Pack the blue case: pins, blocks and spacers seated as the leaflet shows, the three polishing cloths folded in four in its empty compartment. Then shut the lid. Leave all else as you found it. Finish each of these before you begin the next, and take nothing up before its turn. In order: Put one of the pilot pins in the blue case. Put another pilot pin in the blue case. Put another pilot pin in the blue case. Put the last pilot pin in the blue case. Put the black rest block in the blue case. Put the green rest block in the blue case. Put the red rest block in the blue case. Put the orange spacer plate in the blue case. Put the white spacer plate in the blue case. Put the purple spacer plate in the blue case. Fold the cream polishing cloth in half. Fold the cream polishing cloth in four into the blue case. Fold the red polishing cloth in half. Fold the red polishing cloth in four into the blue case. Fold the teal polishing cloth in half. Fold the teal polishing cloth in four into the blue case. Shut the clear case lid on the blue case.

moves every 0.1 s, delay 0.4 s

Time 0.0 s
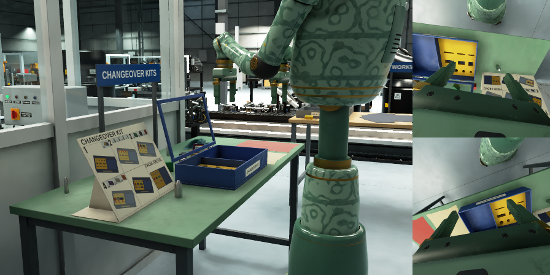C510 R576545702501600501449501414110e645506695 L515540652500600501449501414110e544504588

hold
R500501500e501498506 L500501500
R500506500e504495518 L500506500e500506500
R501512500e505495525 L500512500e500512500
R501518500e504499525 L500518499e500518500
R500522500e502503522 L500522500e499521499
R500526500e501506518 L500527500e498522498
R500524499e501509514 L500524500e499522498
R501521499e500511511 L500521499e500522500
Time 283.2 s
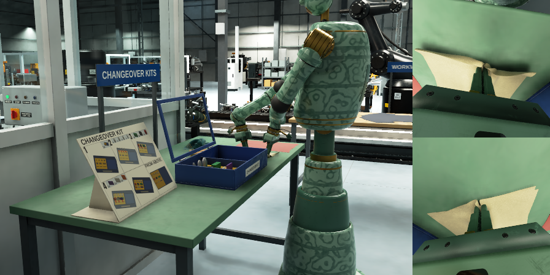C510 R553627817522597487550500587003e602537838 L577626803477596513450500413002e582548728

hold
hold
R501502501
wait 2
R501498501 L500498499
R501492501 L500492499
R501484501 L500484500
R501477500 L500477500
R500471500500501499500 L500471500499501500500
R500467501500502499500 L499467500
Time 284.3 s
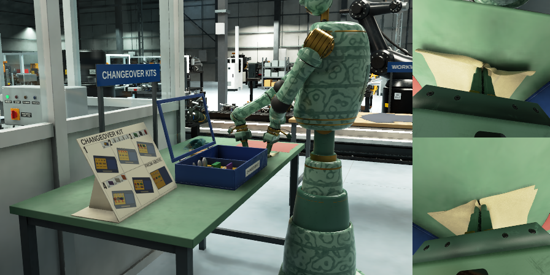C510 R553626817522597487550500587003e602537839 L577625803477596513450500413002e582548728

R500465501500502499500 L498466500500502500500e489496496
R499464502500503500500 L498465500500503500500e488494496
R498464503500505499500 L496465499499505500500
R498466505499508499500 L493466499499508500500
R497470507499512499500 L490470498500512500500
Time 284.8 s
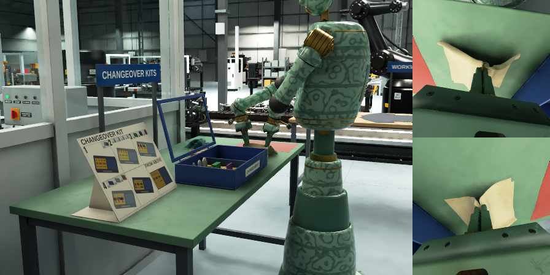C510 R553612817522597487552500586003e604534848 L577611803478597513449500414002e579548725

R496475508500515499500 L487475497500515499500
R495481508500517499500 L485482496499516499500
R495486507500517500500 L484487495499517500500
R496491507500517500500 L484491496500517500500
R497493506500517500500 L484493496500517500500
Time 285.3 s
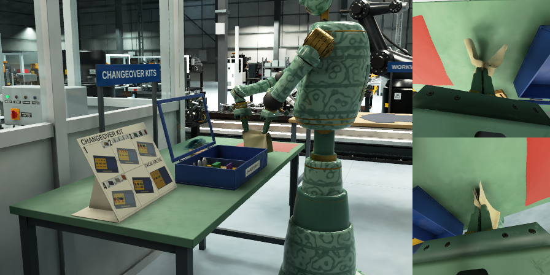C510 R552596820520597485561500579003e605527857 L574595803479596516438500421002e572544722

R497494505500517500500 L484494496500517500500
R497495505500517500500 L483494496500517500500
R498495504500517500500 L483495496500517499500
R498494503500517500500 L483495496500517499500
R498494502500517500500 L482494495500517500500
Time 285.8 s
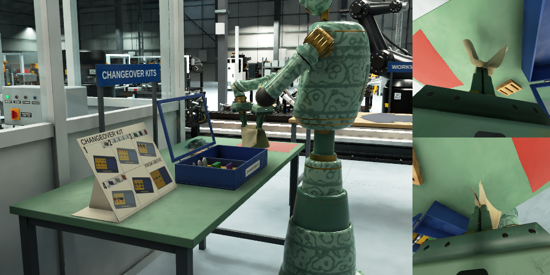C510 R550588824514597479585499553003e607523862 L565588800486597522415500447002e563539717

R498493501500517500500 L482493495500517500500
R498492500500517500500 L482492495500517500500
R498491498500517500500 L482491495500517500500
R498489497500517500500 L481489494500517500500
R498487495500517500500 L480487493500517500500
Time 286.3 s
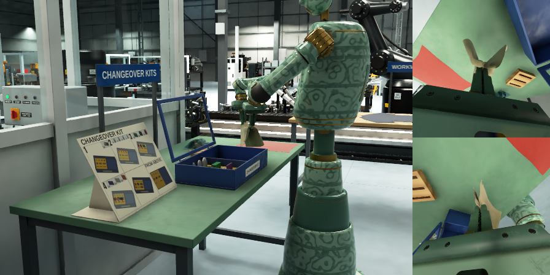C510 R548585825507597476597499524003e610522866 L555585798494597525403500476002e557535712

R497485491500517500500 L480486491500517500500
R495485487500517500500 L479485489500516500500
R493486482500515500500 L478485484499515500500
R490487477500514500500 L476487479499514500500
R488490473500511500500 L477491475500511500500
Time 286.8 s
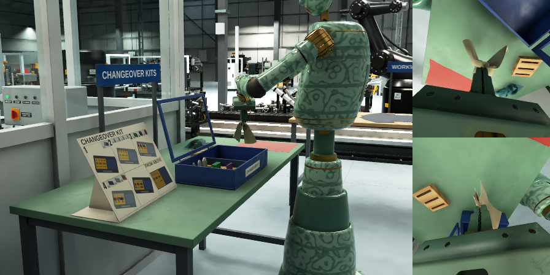C510 R547580824498597475600500492003e612520869 L545579795502597526400500508002e552529709

R487493471500508500500 L478494472500509500500
R486496470500506500500 L480496470500506500500
R486497469500505500500 L481498469499504500500
R485499469500504500500 L482499469499504500500
R485500469501503501500 L482500469499503500500
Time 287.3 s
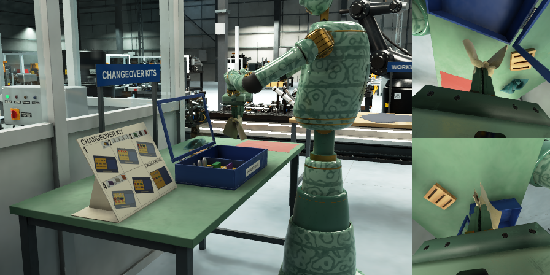C510 R542573812492597476595499467003e607518866 L533573785508597525405500533002e547523702

R485501468501502501500 L482501469500502500500
R485501468500502500500 L482502468500502500500
R485502469500502500500 L483503468499502500500
R485503469500502501500 L483503469499502500500
R485504469 L483503469
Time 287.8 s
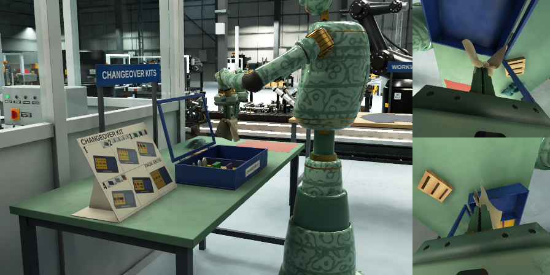C510 R534573795490597477592500460003e596518854 L523572769510597524408500540002e546521690

R485504470500501500500 L483504470500501500500
R486504473500501500500 L485504473500501500500
R489504478501501501500 L488504477499501501500
R492503485 L492503484499501501500
R495502490 L494501489
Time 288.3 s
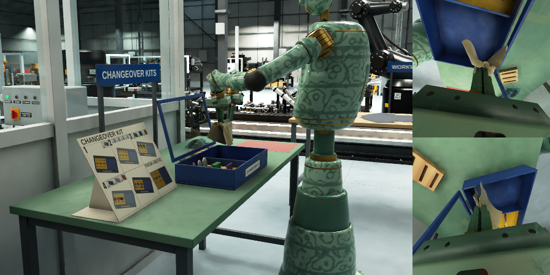C510 R525575778490597477590499457003e587519838 L513574752511597524410500543002e547519679

R498501495 L497500494
R500500499500500500500
hold
R501500501
hold
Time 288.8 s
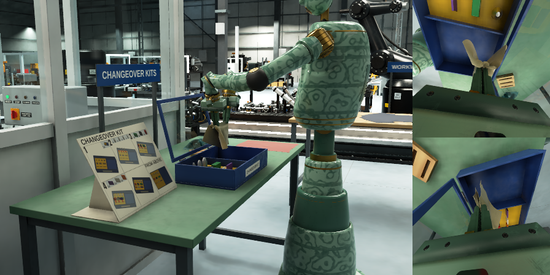C510 R520576769489597477590500456003e583518826 L508576743511597523410500544002e549519674

hold
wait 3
R501503501501500502500 L501503500501500502500
R502506501502500504500 L503507500502500504500
R504510500503500507500 L505511500503500507500
R505513500505500510500 L505513500505500510500
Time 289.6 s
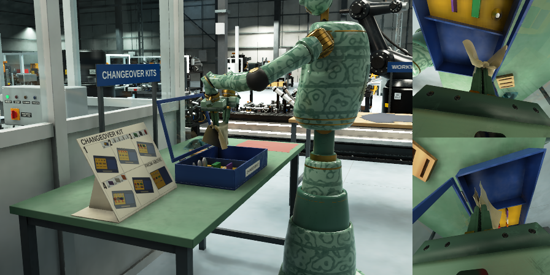C510 R520576768489597477590500456003e583518825 L508576743511597523410500544002e549519674

R505517501506500512500 L506518501506500512500
R506521500507500514500 L506521501507500514500
R505523500507500515500 L505523500508500515500
R504523499506500514500 L504523500508500515500
R503521498505499512500 L503521500506500512500
